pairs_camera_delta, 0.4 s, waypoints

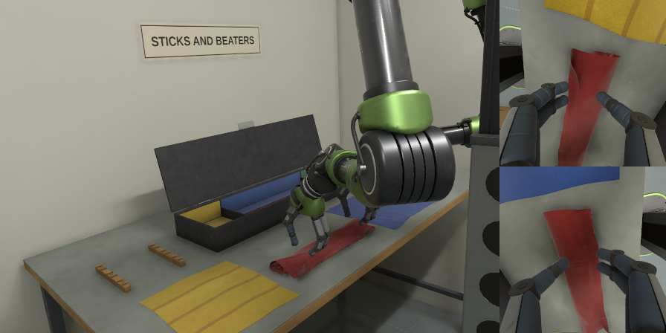R 305 141 1143, 0 95 33, 62 25 -74, 40, tips 0 -29 145, 12 28 146, -12 28 146. L 137 193 988, -1 95 32, -76 -22 61, 40, tips 0 29 145, 12 -28 146, -12 -28 147. Base. Camera 1295, -8 -97 -24

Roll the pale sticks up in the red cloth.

R: position x=-31 y=-16 z=+8 rotation rx=-0.8 ry=-4.4 rz=-2.2 grip=-1 thumb thumb_x=+0 thumb_y=+0 thumb_z=+0 index index_x=+0 index_y=+0 index_z=+0 middle middle_x=+0 middle_y=+0 middle_z=+0 | L: position x=-19 y=-20 z=+20 rotation rx=-1.0 ry=+5.2 rz=+1.0 grip=-1 thumb thumb_x=+0 thumb_y=+0 thumb_z=+0 index index_x=+0 index_y=+0 index_z=+0 middle middle_x=+0 middle_y=+0 middle_z=+0 | base forward=+0 left=+0 turn_left=+0.0
